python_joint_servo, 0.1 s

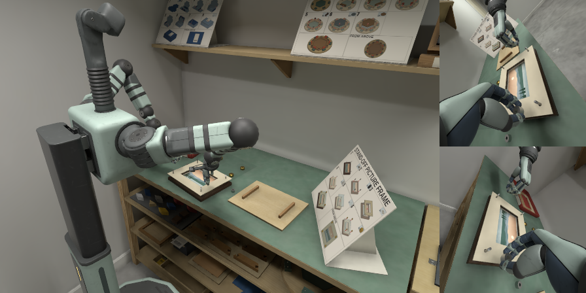R joints 112 51 41 131 20 16 -85, 387 -126 955, 1 0 -100, 54 84 0, 9, tips 12 25 105, 21 47 105, 5 47 105, -8 35 47. L joints 127 30 13 130 -8 14 -78, 387 130 956, 0 1 -100, -54 84 1, 9, tips 12 -27 104, 20 -49 105, 5 -49 105, -8 -35 47. Torso joints 825. Base. Camera -276 -909 1617, 62 65 -43, 72 -69 -1
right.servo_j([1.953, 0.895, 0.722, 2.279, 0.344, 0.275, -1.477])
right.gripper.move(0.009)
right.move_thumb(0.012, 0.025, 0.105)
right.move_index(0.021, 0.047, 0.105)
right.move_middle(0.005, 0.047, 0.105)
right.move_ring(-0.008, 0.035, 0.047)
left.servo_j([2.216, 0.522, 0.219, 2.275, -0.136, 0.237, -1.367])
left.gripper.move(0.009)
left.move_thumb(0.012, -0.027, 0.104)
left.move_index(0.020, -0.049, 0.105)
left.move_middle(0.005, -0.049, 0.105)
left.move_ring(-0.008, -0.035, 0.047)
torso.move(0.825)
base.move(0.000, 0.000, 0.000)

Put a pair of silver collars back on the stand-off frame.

right.servo_j([1.938, 0.862, 0.729, 2.334, 0.339, 0.348, -1.437])
right.gripper.move(0.000)
right.move_thumb(0.014, 0.041, 0.100)
right.move_index(0.018, 0.040, 0.103)
right.move_middle(0.005, 0.040, 0.101)
right.move_ring(-0.008, 0.036, 0.047)
left.servo_j([2.202, 0.493, 0.245, 2.326, -0.133, 0.310, -1.345])
left.gripper.move(0.000)
left.move_thumb(0.014, -0.040, 0.100)
left.move_index(0.018, -0.042, 0.103)
left.move_middle(0.005, -0.043, 0.101)
